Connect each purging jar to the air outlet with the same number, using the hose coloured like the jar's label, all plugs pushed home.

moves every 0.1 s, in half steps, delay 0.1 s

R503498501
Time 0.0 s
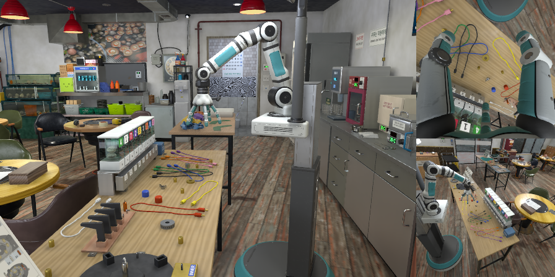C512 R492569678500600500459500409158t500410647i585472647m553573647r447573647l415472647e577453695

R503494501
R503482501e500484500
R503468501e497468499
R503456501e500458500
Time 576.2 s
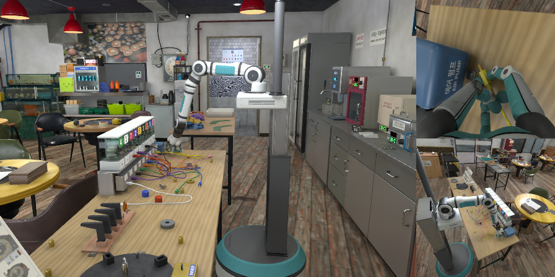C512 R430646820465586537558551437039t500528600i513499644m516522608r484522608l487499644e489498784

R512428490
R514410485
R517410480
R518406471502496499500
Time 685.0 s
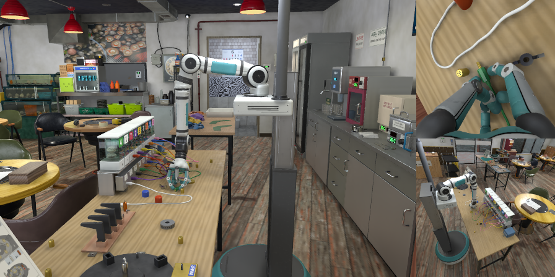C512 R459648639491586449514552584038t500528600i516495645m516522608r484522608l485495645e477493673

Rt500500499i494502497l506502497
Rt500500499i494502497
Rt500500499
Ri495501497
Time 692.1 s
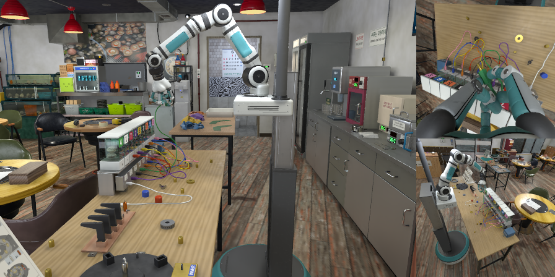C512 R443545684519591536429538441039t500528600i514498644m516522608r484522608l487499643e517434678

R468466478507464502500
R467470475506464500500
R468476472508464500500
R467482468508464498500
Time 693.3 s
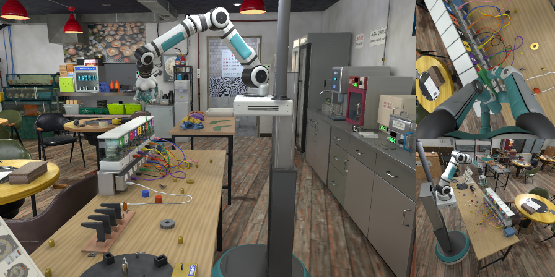C512 R421540661491585552502552415039t500528600i514498644m516522608r484522608l487499643e510442664

R491532469501464489500
R492534469500464494500
R494538468499464498500
R497538470501462502500
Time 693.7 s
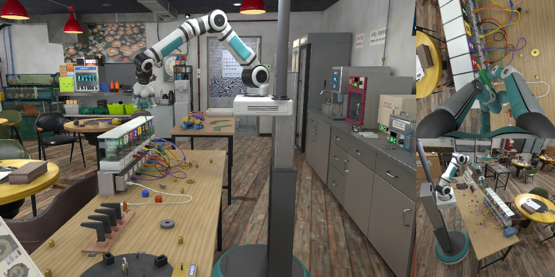C512 R418547655485585551525553419039t500528600i514498644m516522608r484522608l487499643e509444661

R496538472499462503500
R496540472498464501500
R496542474500464500500
R497544476500462500500
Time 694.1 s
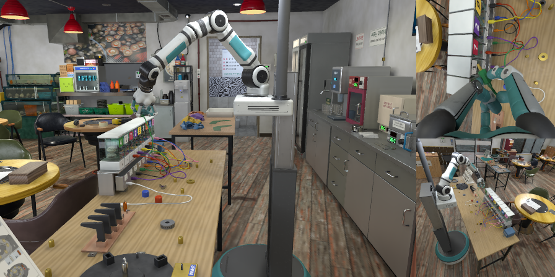C512 R416556647471585544547553429039t500528600i514498644m516522608r484522608l487499643e509445659

R497544478498462501500
R497544478498462501500
R498544480499462503500
R499546484499462503500
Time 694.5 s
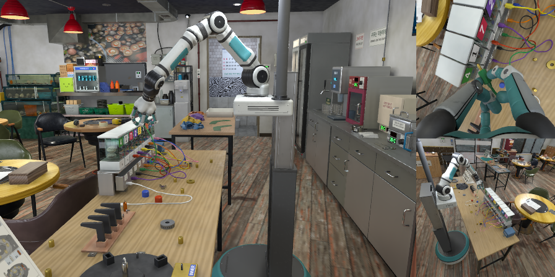C512 R414567641460585534565553446039t500528600i514498644m516522608r484522608l487499643e508447657

R500546485500464500500
R498548488500464500500
R498548488498462501500
R500550492498462501500
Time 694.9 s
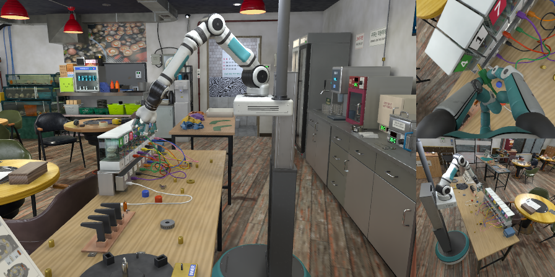C512 R413579637451585520579553469039t500528600i514498644m516522608r484522608l487499643e504450656

R500552494498464501500
R500568494500472500500
R497582490500482500500
R487592491
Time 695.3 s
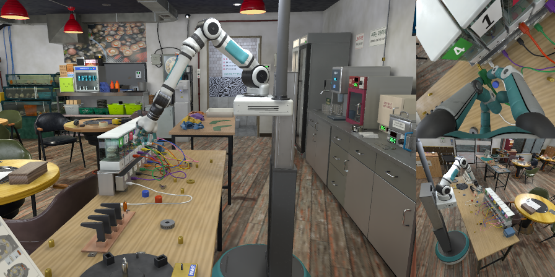C512 R412593634448585508584553488039t500528600i514498644m516522608r484522608l487499643e498459655

R477592494499498503500
R466576498499494503500
R461554502498488501500
R476528503
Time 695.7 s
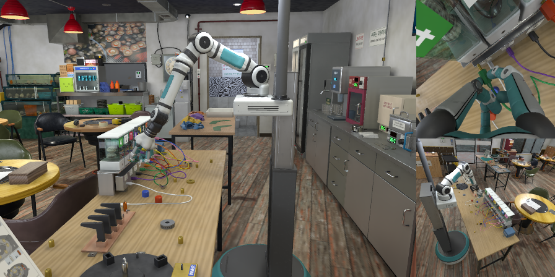C512 R407611633447585506584553491039t500528600i514499644m516522608r484522608l487499643e490471653

hold
hold
hold
hold
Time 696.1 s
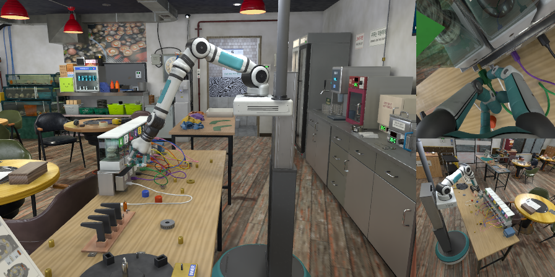C512 R404614633447585503585553494039t500528600i514499644m516522608r484522608l487499643e488475653

hold
R501496504
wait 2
R503498501
hold
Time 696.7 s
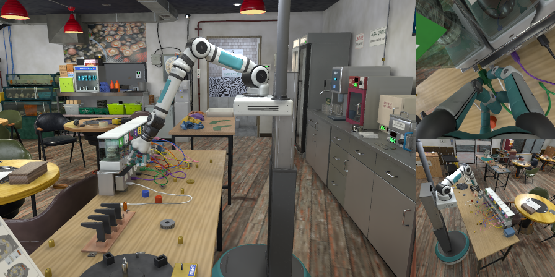C512 R404614633447585503585553494039t500528600i514499644m516522608r484522608l487499643e488475654

hold
R499498503501500502500
R495498504
R494498502
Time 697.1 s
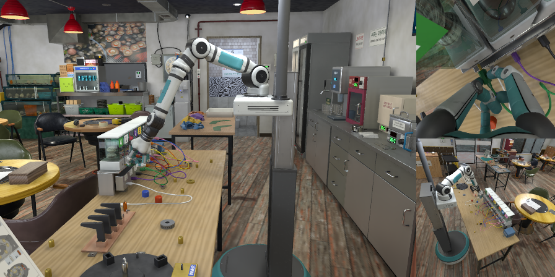C512 R403614633446584504584554494039t500528600i514499644m516522608r484522608l487499643e488476654

R494496502
R495496504
R495498504501500502500
R497498503502500508500
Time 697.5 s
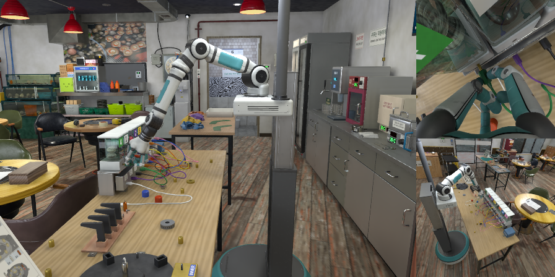C512 R401614633446584504584554494039t500528600i514499644m516522608r484522608l487499643e487476654

R499496503503500516500
R498496501500500515500
R496496501
R495496504499500503500
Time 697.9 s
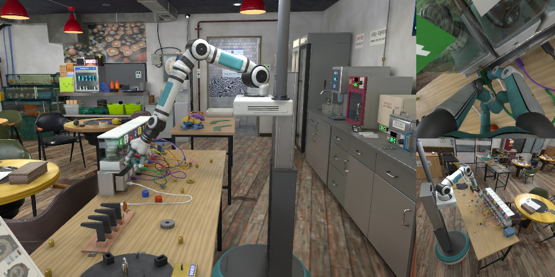C512 R400614633440579505579561495039t500528600i514500644m516522608r484522608l488500643e487477653

R493498504
R494498502
hold
hold
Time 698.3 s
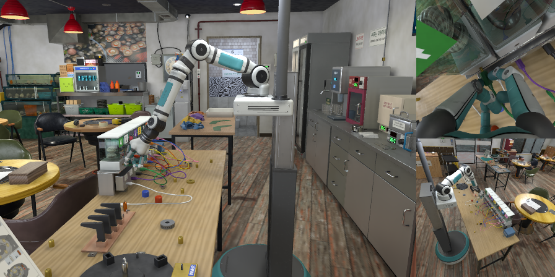C512 R400614633439579504579561495039t500528600i514502643m516522608r484522608l488502643e487478653

R497496503
R494496502
R490494503
R489494504
R489496504
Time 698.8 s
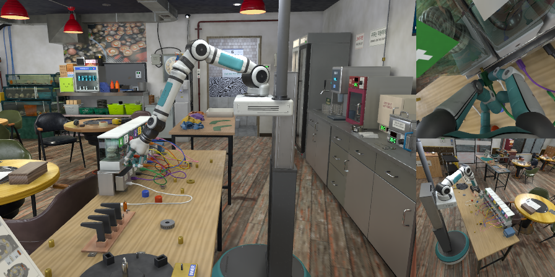C512 R399614633439579504579561495039t500528600i514503643m516522608r484522608l488503642e487478653

R487496504
R487496504
R492496502
hold
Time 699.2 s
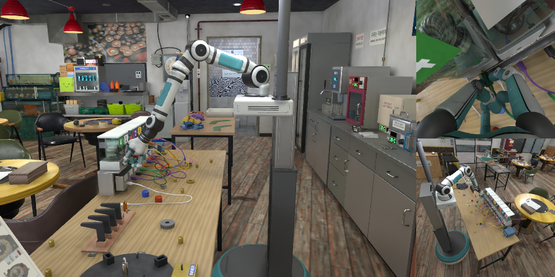C512 R398614633439579504579561495039t500528600i514504643m516522608r484522608l488504642e487478653

hold
R492496502
hold
hold
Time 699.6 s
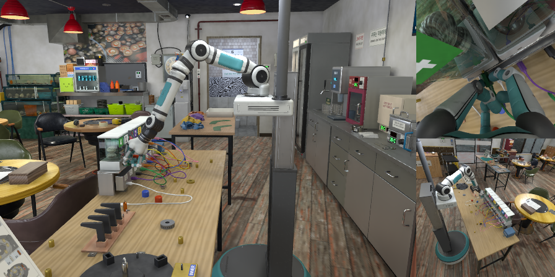C512 R398614633439579504579561495039t500528600i514504643m516522608r484522608l488504642e487478653

Ri508496500l492496500
Ri508495500l492495500
Ri508494500l492494500
Ri509494501l491495500
Ri502496503l496496503
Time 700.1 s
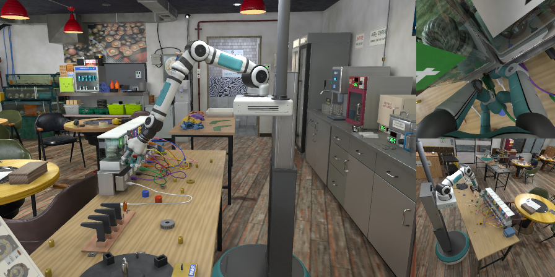C512 R396614633439579504579561495039t500528600i520500642m516522608r484522608l482499641e486479654

Ri498497503l500497504
Ri495498502l505498502
Ri496499501l503498502
Ri495498502
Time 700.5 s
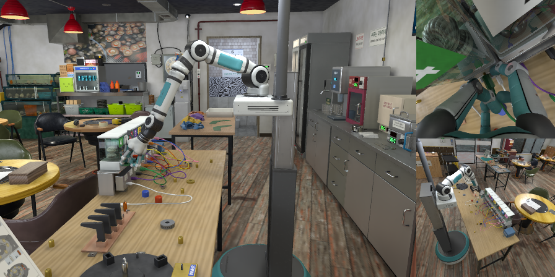C512 R396613633439579504579561495039t500528600i521495645m516522608r484522608l480495645e487479653

Ri494497502
Ri495496502l500500502
Ri497494501l500500501
R504492501i501493500
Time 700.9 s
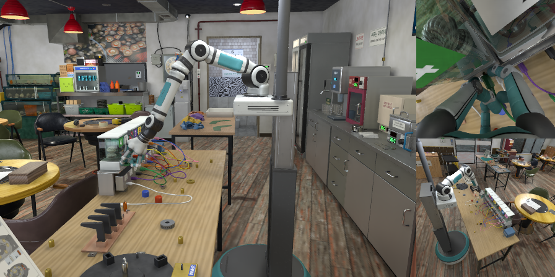C512 R397613633439579504579561495039t500528600i516495647m516522608r484522608l480494647e487479653

R518466497500506500500i506492499
R534438489500512500500i508494500
R542434481499506498500i507500499
R538448467501496496500i501504500
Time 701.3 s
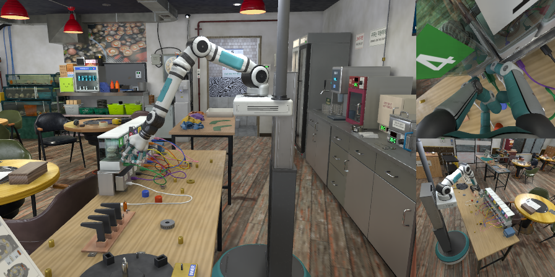C512 R400607632439579507579561491039t500528600i520489647m516522608r484522608l480494647e490472652

R527472439500490494500i498505500
R521494412500486494500
R519508398500484494500i498502500
R521518397500484494500
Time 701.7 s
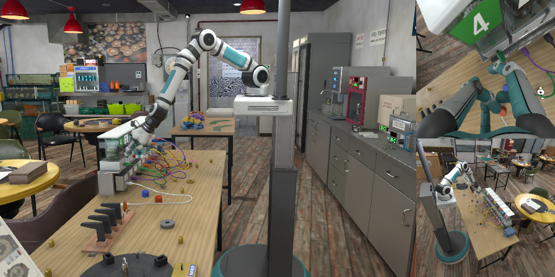C512 R407600616443582503582558498039t500528600i520493647m516522608r484522608l480494647e496469645

R520532408498486494500
R517548426498488494500
R511570448498490494500
R507590469501494496500
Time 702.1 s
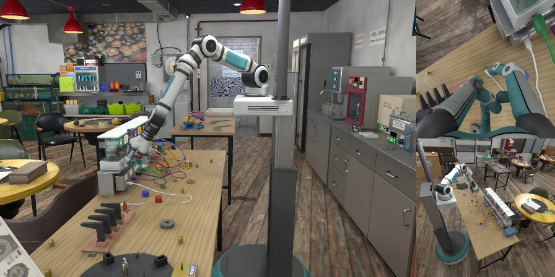C512 R410608598446584498584554505039t500528600i520494647m516522608r484522608l480494647e496476638

R504600486499494498500
R505600494499490498500
R504588499499486498500
R503570501498482501500
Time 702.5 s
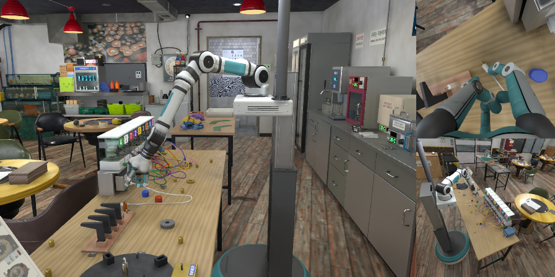C512 R411629593449586495585551510039t500528600i520494647m516522608r484522608l480494647e493494634

R501538504
R501510504498496501500
R503496501
hold
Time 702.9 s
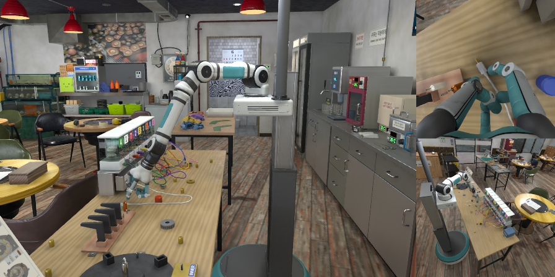C512 R411639593450586490584551517039t500528600i520494647m516522608r484522608l480494647e491503635

hold
hold
Ri498501500l502500500
hold
hold
hold
Ri499500500l501500500
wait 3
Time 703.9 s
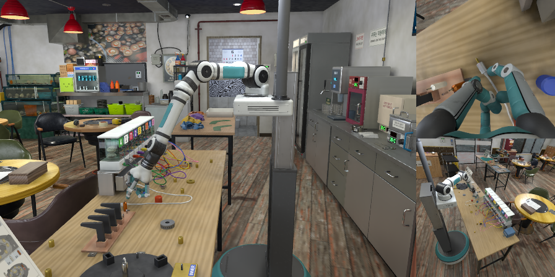C512 R411639592450586490584551517039t500528600i518494647m516522608r484522608l482494647e491503635

hold
R487512493501490502500t500499499
R474528485501482502500
R480534489500488500500t500500499
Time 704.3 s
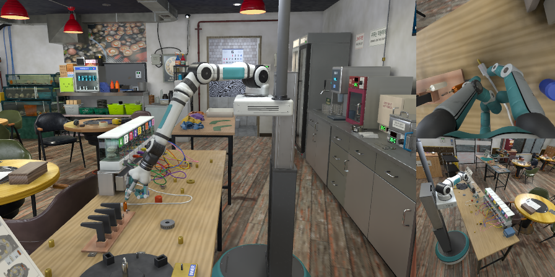C512 R408641591450586488583552521038t500527599i517494647m516522608r484522608l483494647e491505635

R493526498
R503518501
R503510503t500500501
R503504503t500500501
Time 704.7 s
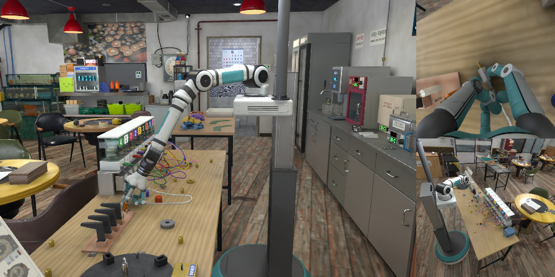C512 R407648590450586486582551524039t500528599i517494647m516522608r484522608l483494647e490514636

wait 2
Rt500500498
Rt500500499
R505498503t500500499
R507496502t500500499
